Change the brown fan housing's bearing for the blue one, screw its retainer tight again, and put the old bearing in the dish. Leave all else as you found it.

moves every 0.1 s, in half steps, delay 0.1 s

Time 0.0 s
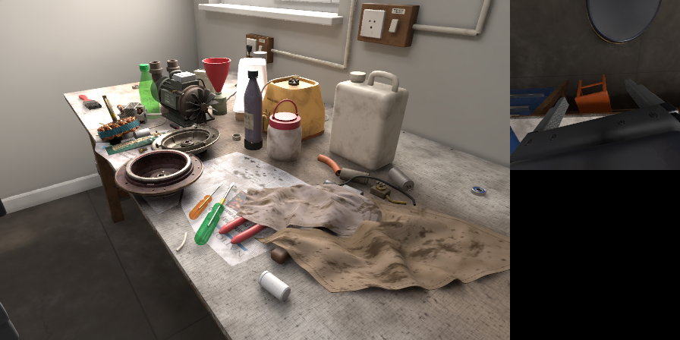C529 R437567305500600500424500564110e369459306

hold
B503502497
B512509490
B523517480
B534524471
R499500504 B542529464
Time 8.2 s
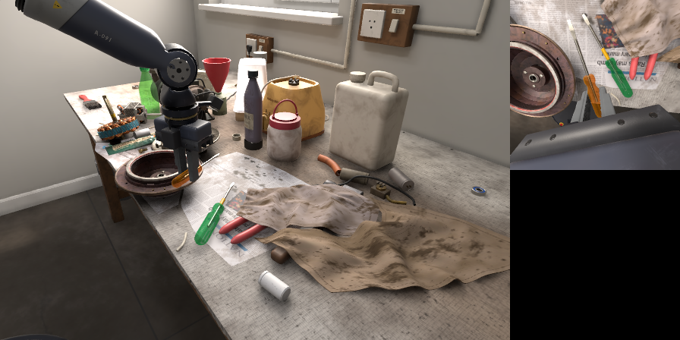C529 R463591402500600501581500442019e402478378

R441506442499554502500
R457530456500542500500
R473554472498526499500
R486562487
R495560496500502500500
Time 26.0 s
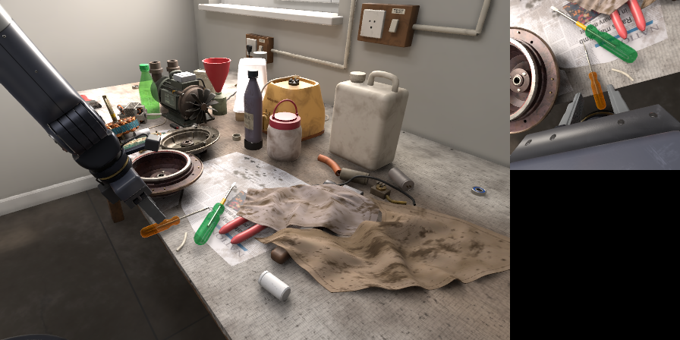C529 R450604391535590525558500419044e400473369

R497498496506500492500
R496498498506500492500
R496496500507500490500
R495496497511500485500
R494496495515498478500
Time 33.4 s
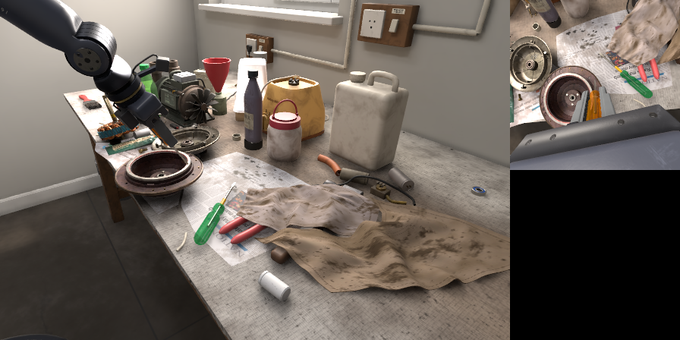C529 R454575418531591529573497432019e382462376

R451490559460460528500
R454500556465462528500
R459518549470466526500
R473532534481476518500
R487540514492490507500
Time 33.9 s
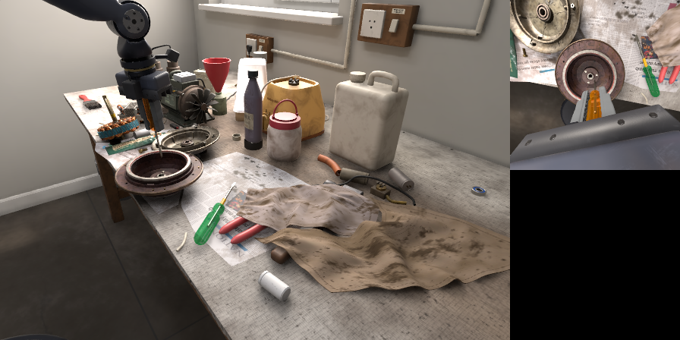C529 R443575432503600504591498460019e385469388

R495530502
R498512499500500500500
hold
hold
hold
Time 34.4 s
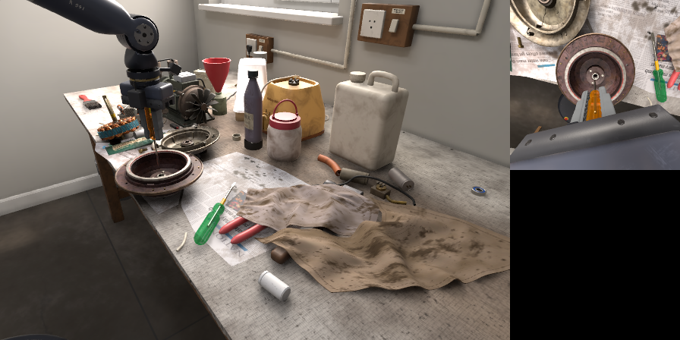C529 R441581434500600500593500464019e388473392

R499512502500472500500
R499526506500442500500
R501520516501432498500
R502504525501432498500
R500498520500432500500
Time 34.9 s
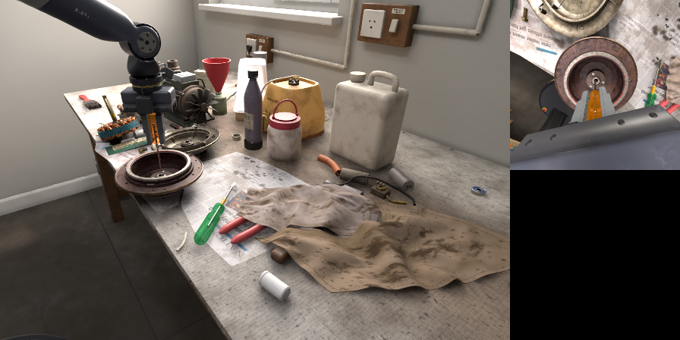C529 R441585437501600500600499504019e389475394

R500498509500438500500
R499498502502462501500
hold
R499498497500498500500
hold
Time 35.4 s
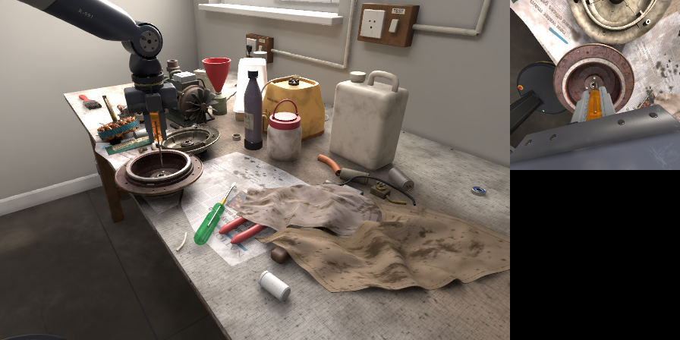C529 R442585440500600500592500540019e390476395

hold
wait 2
R498506495507500503500
R497510492514500507500
R499510488516500508500
R501508487517500506500
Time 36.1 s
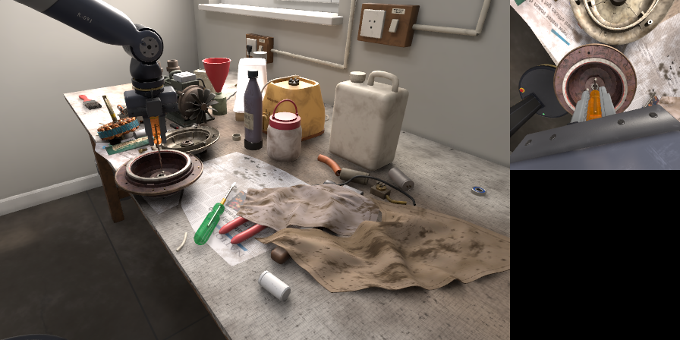C529 R441587438496600508592500540019e391476393

R501508489514500504500
R501504494
R499502497502500501500
hold
R501500498
hold
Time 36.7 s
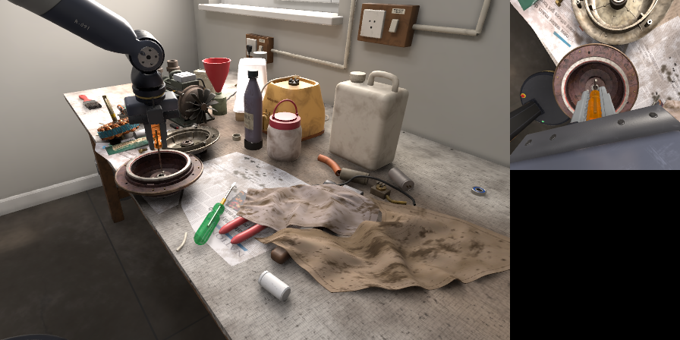C529 R442589437494599514592500540019e393476391

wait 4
R498502499
hold
hold
hold
R499504497
hold
hold
R500504500
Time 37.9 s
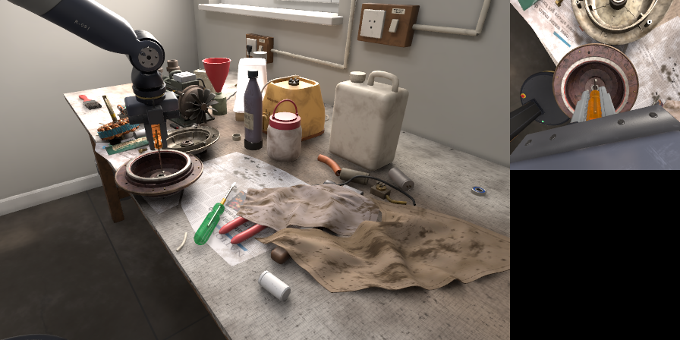C529 R442589437494599515592499540019e393476391

hold
R502502501500494500500
R504504502500490500500
R504502502500488500500
R504502502501486498500
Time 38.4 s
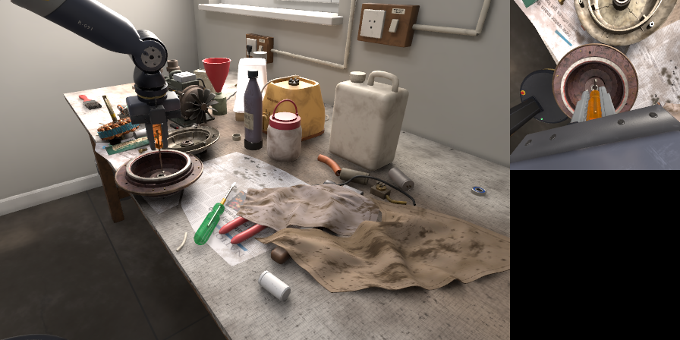C529 R442589438492599514589501546019e394477392

R504502502501486498500
R504502502501486498500
R504502502501484498500
R502500501501482498500
R500500500501482498500
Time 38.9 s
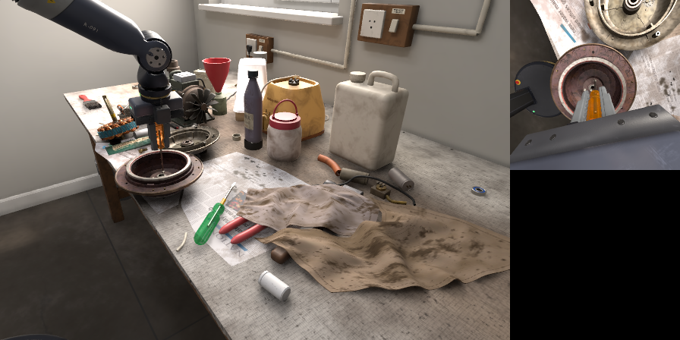C529 R443589438490599512582501557019e395478392

R498500499501482498500
R499500497501482498500
R499500497500484500500
R499500497500490500500
hold
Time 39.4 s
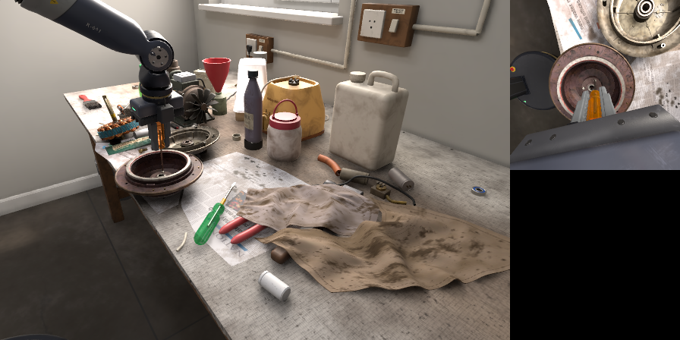C529 R443589438489599512572500569019e395479392

hold
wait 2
R492494507486498487500
R485488513475504477500
R488482512481544484500
R495480502495588496500
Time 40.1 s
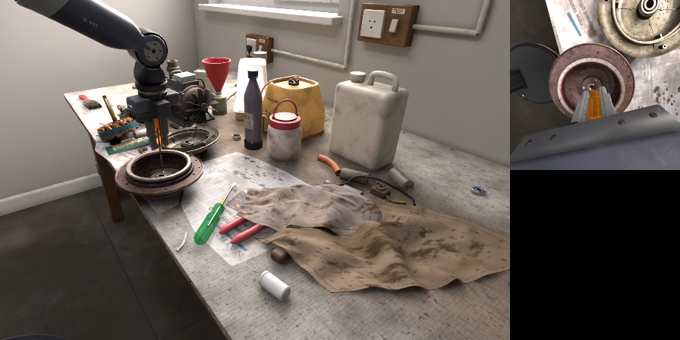C529 R441588440499600501576500565019e390477396

R500486496500606500500
R499494493500610500500
R500498496500612500500
R499498497500602500500
R499498497500562500500
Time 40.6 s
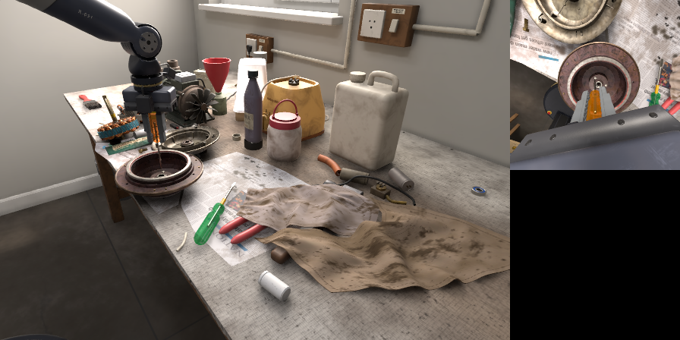C529 R441586439500600500596500471019e390476395

R499498497501522498500
hold
R498498499500500500500
hold
hold
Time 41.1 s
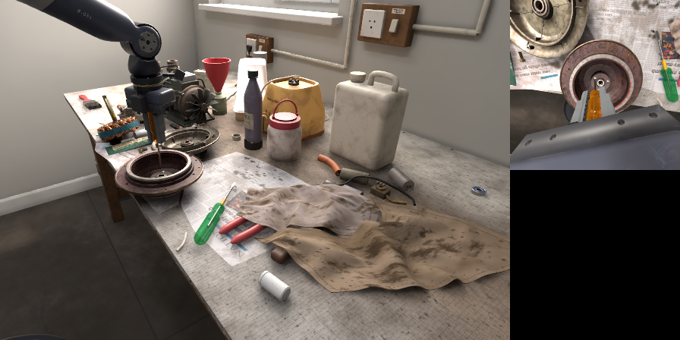C529 R441586439500600500589500454019e389476395

hold
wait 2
R498504490511500494500
R498510486522500490500
R494510484526500488500
R493510486523500489500
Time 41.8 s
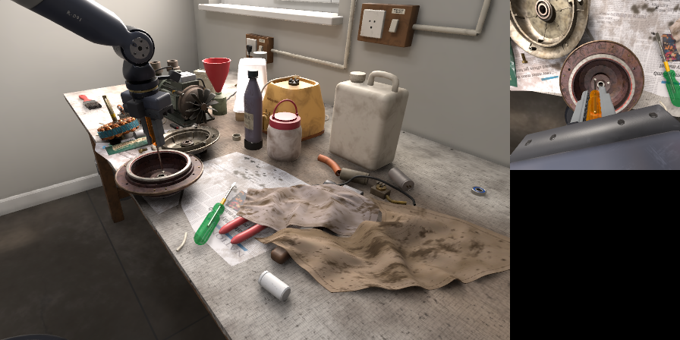C529 R440588437506599513589500454019e388472391

R494506489513500491500
R498504495
hold
hold
R499502497
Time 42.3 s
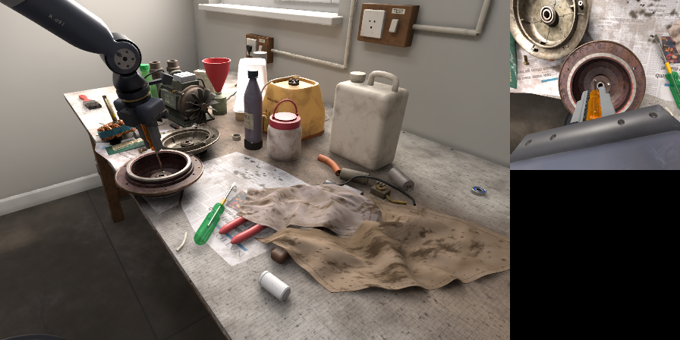C529 R440589436510598518589499454019e387471389

hold
hold
hold
R501502498500492500500
R504502497500478500500
R506502496499470502500
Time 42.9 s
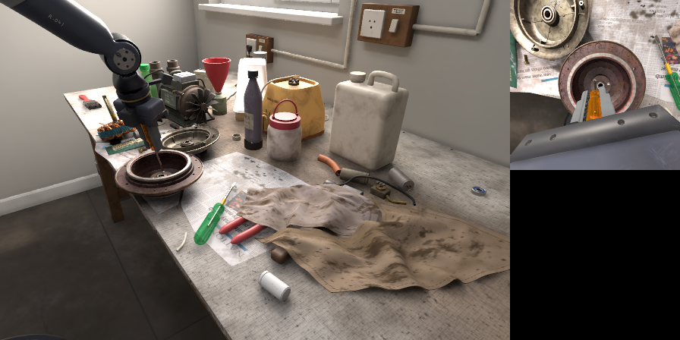C529 R440589436509598519591500458019e388471389

R504502497500466500500
R501502498500466500500
R498500499500466500500
R500502500500464500500
R503502499500464500500
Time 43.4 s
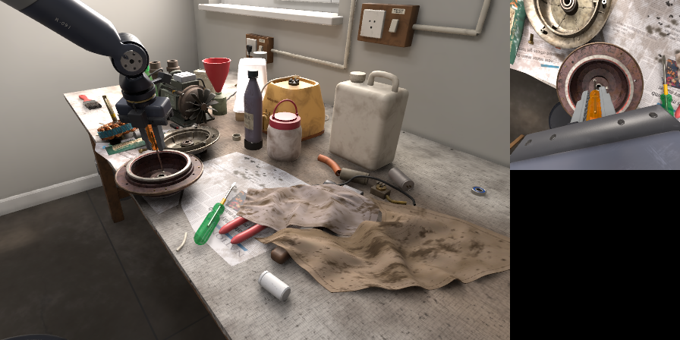C529 R441589436503598521599499489019e390473389

R505502498499466502500
R507502499499466502500
R506502501500466500500
R503502499501466498500
R500500500501466498500
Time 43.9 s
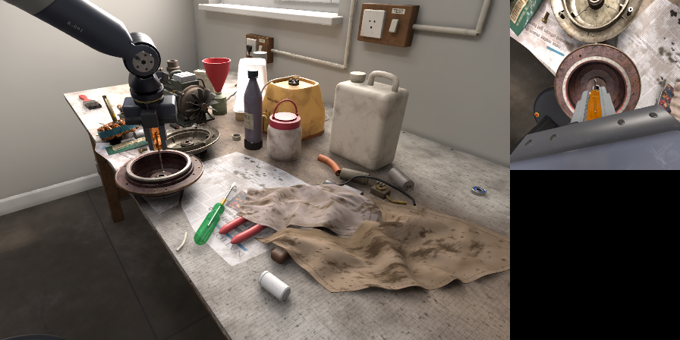C529 R442589436495598520598501522019e393475389

R500500500499466497500
R500502500498464499500
R502502501500466500500
R504502502500466500500
R505500503500466500500
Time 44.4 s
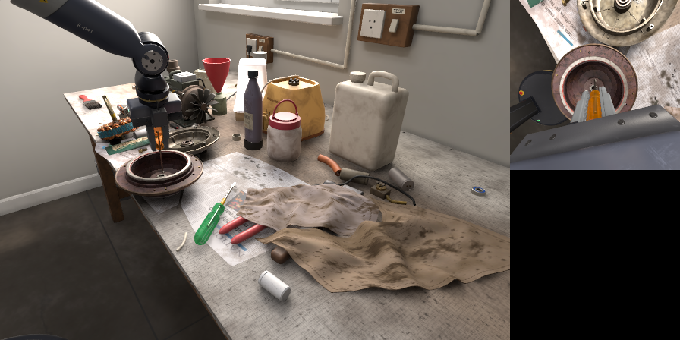C529 R443589437490598518587500549019e395477390

R505500504500466500500
R502500501500466500500
R500500500501466498500
R498500499503466499500
R499498497500506500500
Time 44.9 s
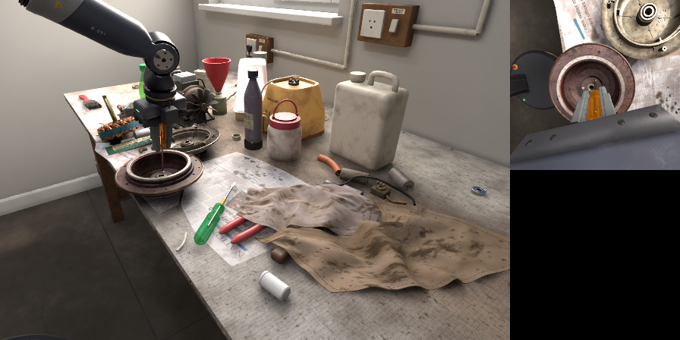C529 R444589437485598514567500574019e397480392

hold
hold
hold
hold
R493502506490500489500
R485506513479500479500
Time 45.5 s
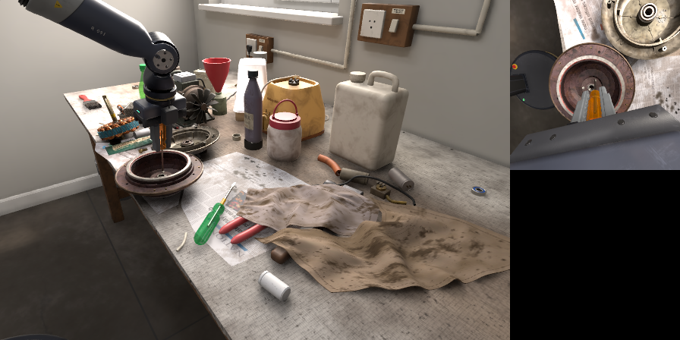C529 R444589437486598513569500572019e396479393

R484512515482500478500
R489518510489500486500
R493522506496494494500
R496526503499488497500
R497526501502480501500
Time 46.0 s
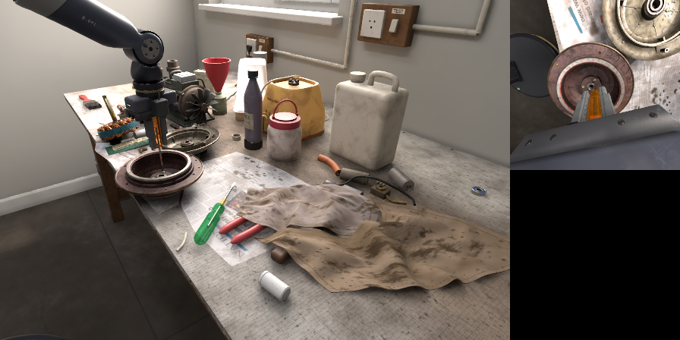C529 R441589440500600499567500574019e391478397

R497526501502474501500
R497526501502468501500
R497526501502462501500
R497526501502456501500
R497524501502450501500
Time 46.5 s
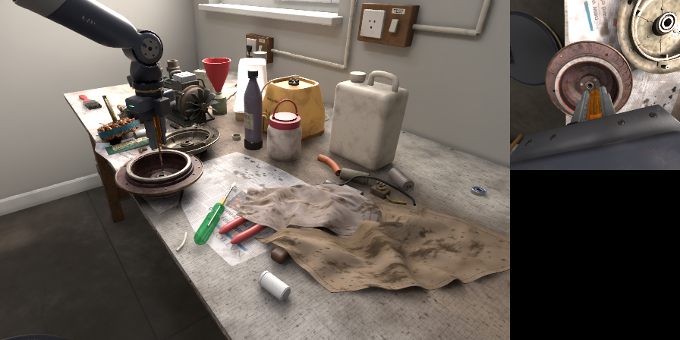C529 R441589440501600499547501588019e391478397

R496520498502436501500
R496514498504424502500
R496508498501410503500
R496502500501400503500
R496500498501394503500
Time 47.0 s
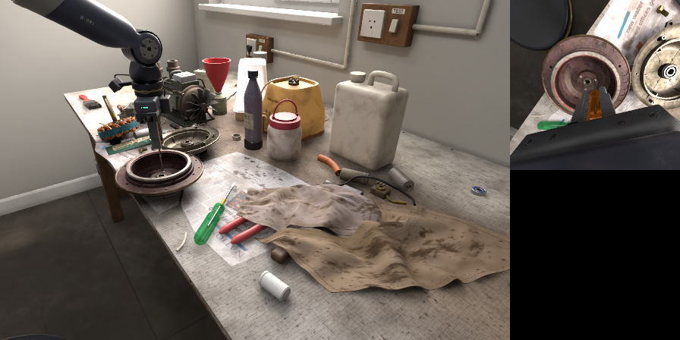C529 R441589440501600499485501599019e391478397

R496500498502394501500
R496500498502396501500
R496500498500394500500
R498500499499394502500
R499500497501394503500
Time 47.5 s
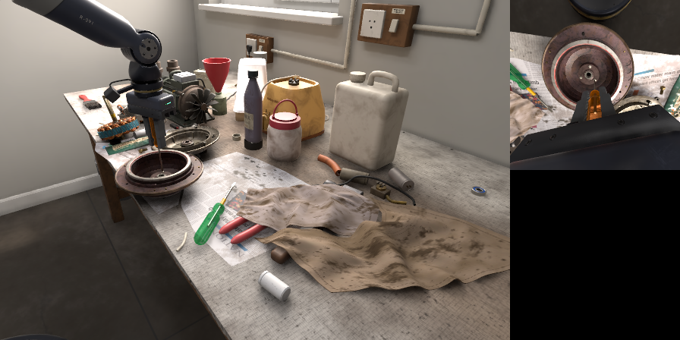C529 R441589439501600500405501531019e390477396

R499500497501396503500
R497500496500396500500
R498500499500394500500
R499500497499394502500
R499500497499394502500
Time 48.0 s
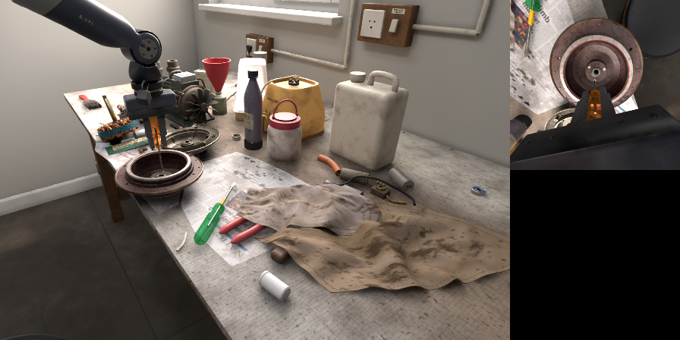C529 R441589439501600500422501437019e391477396

R499500497499396502500
R498500499499396502500
R498500499499394502500
R498500499500394500500
R498500499500400500500
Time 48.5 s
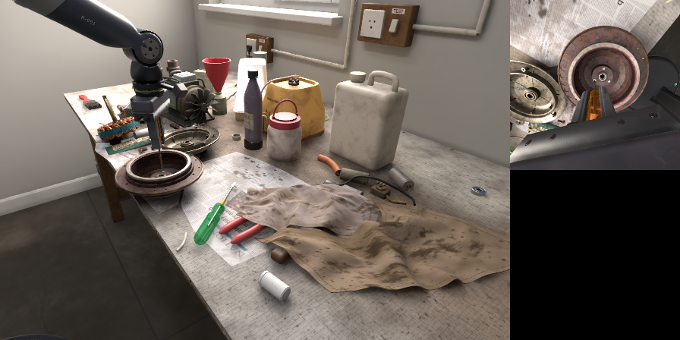C529 R441589439500600500500500400019e391478396

R499500497500440500500
R499500497499480502500
hold
R499500497500500500500
hold
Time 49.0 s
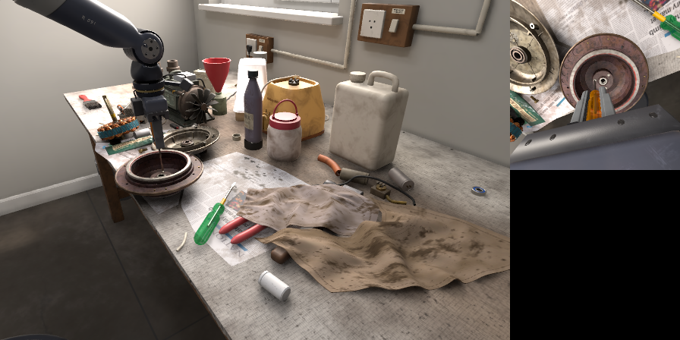C529 R442589439500600500546500411019e391478396

hold
R499496497
R499492497499508502500
R499492497499550502500
R499494497498594499500
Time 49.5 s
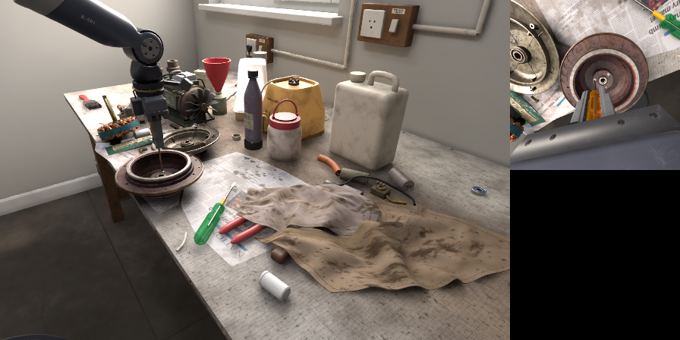C529 R441588439499600500539500408019e391477396

R496496498499614497500
R496498498500616500500
R497500496500616500500
R499500497500618500500
R498498499500618500500
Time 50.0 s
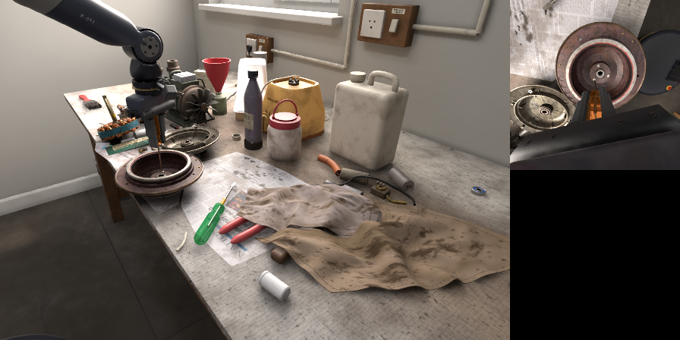C529 R441588439500600500438499422019e390477396

R498498499500618500500
R496498500500616500500
R496498500500618500500
R498498499500620500500
R498498499500618500500
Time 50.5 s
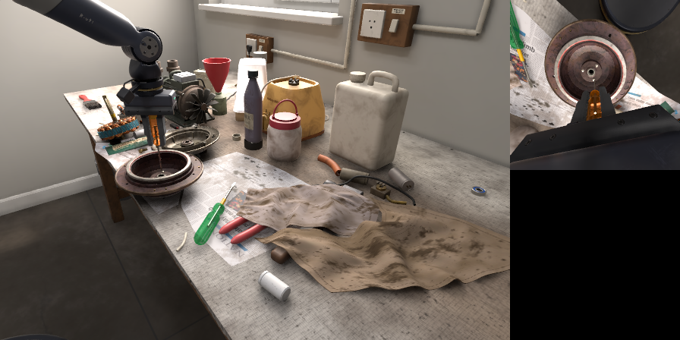C529 R440588439500600500403500522019e390477396

R500498500500616500500
R500498500500618500500
R500498500500618500500
R500498500500618500500
R500498500500618500500
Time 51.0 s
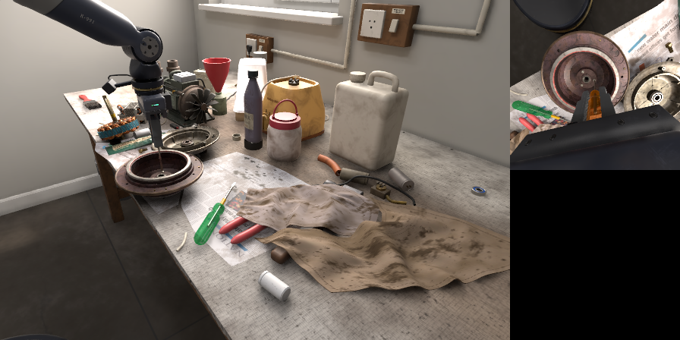C529 R441588440499600500466500594019e390477396

R500498500500618500500
R500498500500618500500
R501498498500616500500
R502498496498618499500
R502498496498618499500
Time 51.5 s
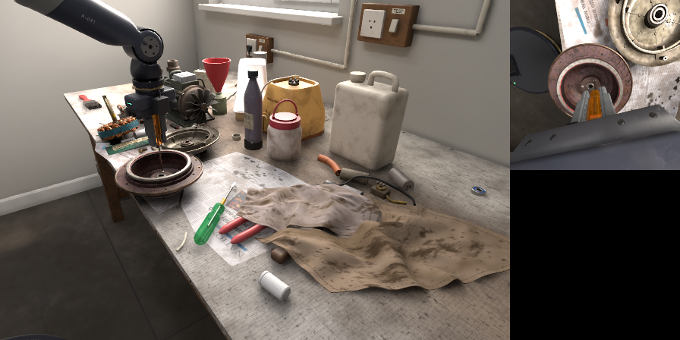C529 R441588440499600500578501563019e391478396

R501498498501618498500
R501498498501618498500
R500498496500616500500
R500498496500610500500
R499504497500570500500
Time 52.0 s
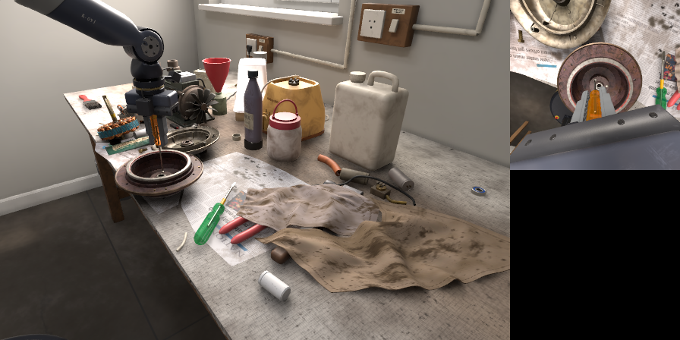C529 R442588440500600500591500458019e391477396

R499508497500514500500
R498506499500454500500
R498504499500406500500
R497504501500384500500
R497504501500380500500
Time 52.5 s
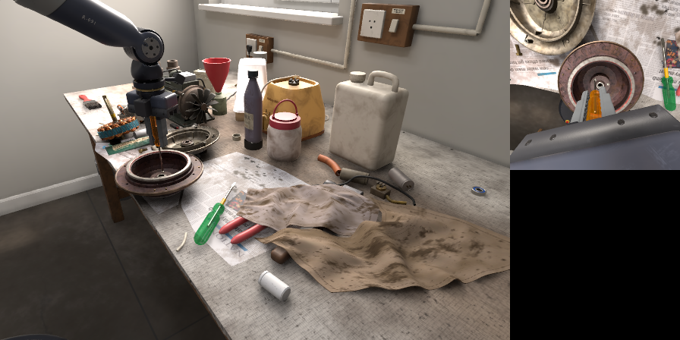C529 R442588440500600500596500473019e391478397

R497504501502380501500
R496504498502380501500
R496504498502380501500
R496504498500380500500
R496506498500378500500
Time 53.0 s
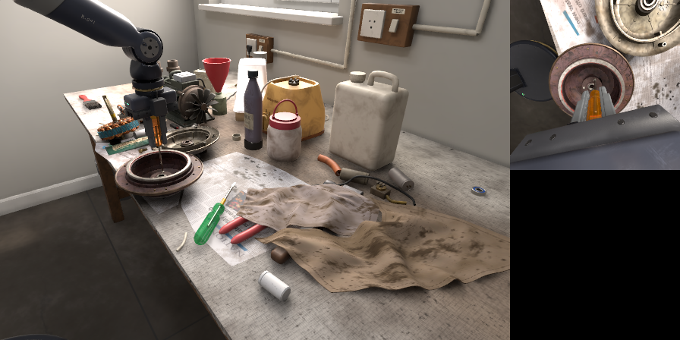C529 R441588440500600499558500582019e390477397

R496506498501380503500
R496506498501378503500
R496506498501378503500
R496506498502380501500
R496506498502378501500
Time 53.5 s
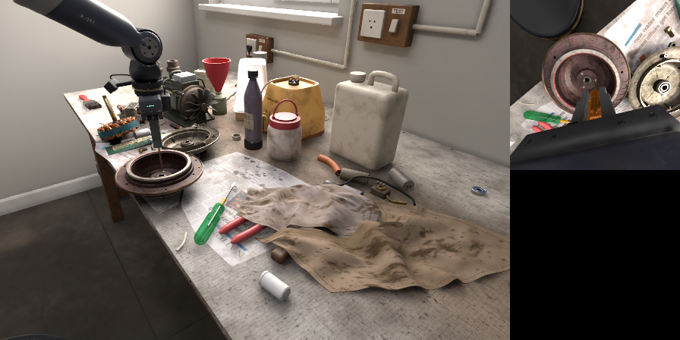C529 R441588440500600499452501588019e390477397

R497506496501378503500
R497506496501378503500
R497506496501380503500
R499506497500382500500
R498506499499380502500
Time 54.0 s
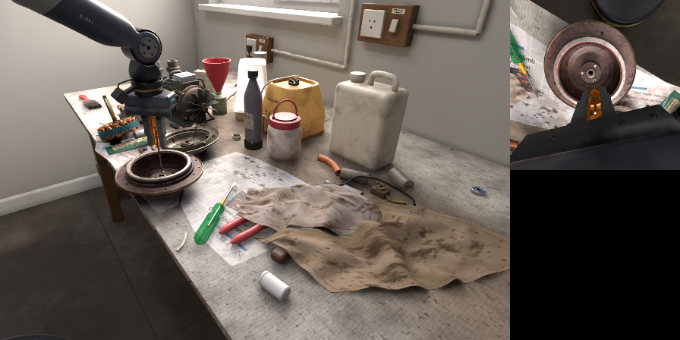C529 R441588439500600500400500506019e390477396

R498506499499380502500
R498506499501380503500
R498506499502378501500
R499506497502378501500
R500506500501380503500
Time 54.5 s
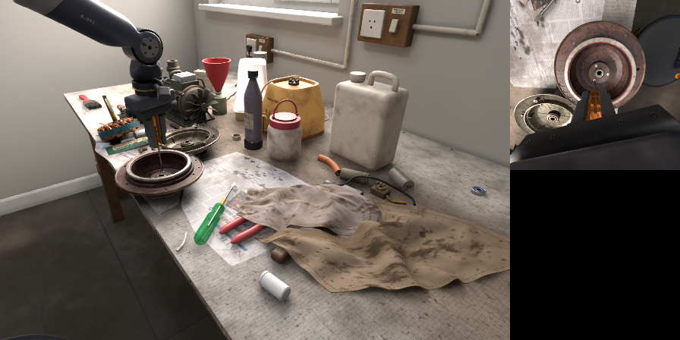C529 R441588439500600499452500412019e390477396

R500506500499380502500
R497506501500386500500
R498506499502428501500
hold
hold
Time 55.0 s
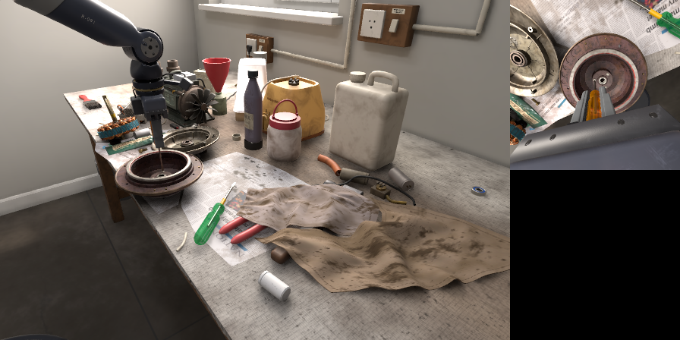C529 R442588439500600499544499410019e391478396

R496506498
hold
hold
R496500498
R498494499500506500500
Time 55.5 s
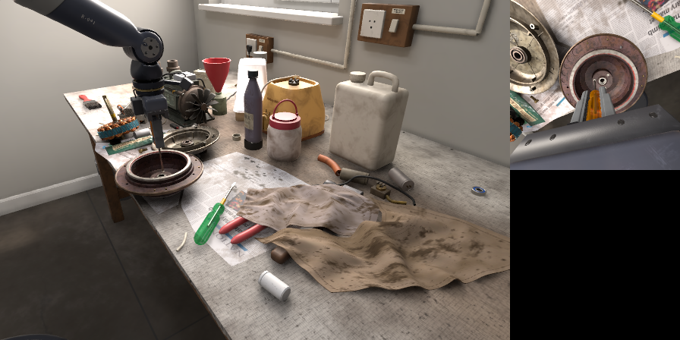C529 R442588439500600500546500411019e391477396

R498494499500548500500
R497496496500594500500
R497498496500612500500
R497498496500616500500
R496498498500618500500
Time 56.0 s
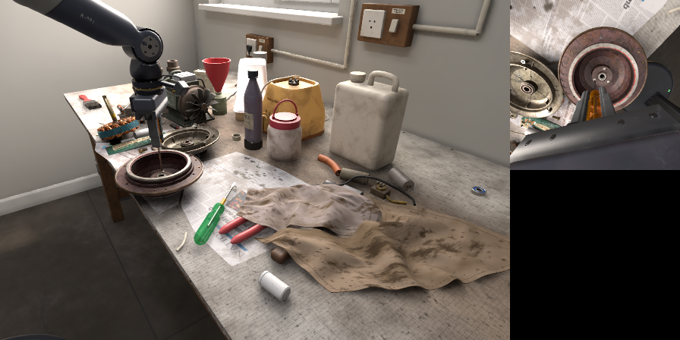C529 R441588439500600500489500401019e390477396

R498498499500618500500
R498498499500616500500
R496498498500616500500
R496498498500618500500
R498498499500618500500
